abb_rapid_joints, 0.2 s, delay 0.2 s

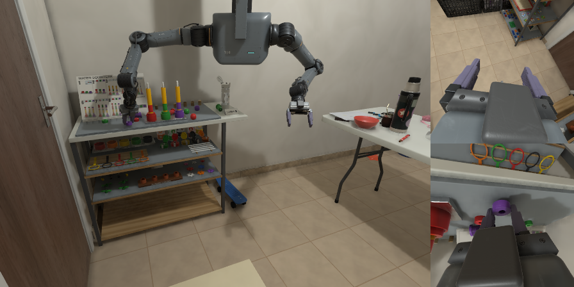R joints 77 81 -117 88 -72 -19 53, 241 -656 864, -31 -36 -88, 75 -67 1, 37. L joints -47 43 -2 135 10 -38 36, 357 321 924, 78 0 -62, 0 -100 0, 94. Torso joints 491. Base. Camera 1534 30 1326, -91 -11 -41, -12 99 0
T_ROB_R: MoveAbsJ [77.4,80.9,-117.5,87.6,-72.0,-18.9,52.6], vmax, fine, tool0;
T_ROB_R: g_MoveTo 36.9;
T_ROB_L: MoveAbsJ [-46.8,42.6,-2.4,134.6,10.3,-38.0,35.7], vmax, fine, tool0;
T_ROB_L: g_MoveTo 94.0;
Set_torso [491.3];
Set_base [0.0,0.0,0.0];

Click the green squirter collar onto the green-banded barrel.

T_ROB_R: MoveAbsJ [76.8,80.6,-117.4,87.2,-71.5,-18.7,52.5], vmax, fine, tool0;
T_ROB_R: g_MoveTo 0.4;
Set_base [0.1,0.0,0.0];
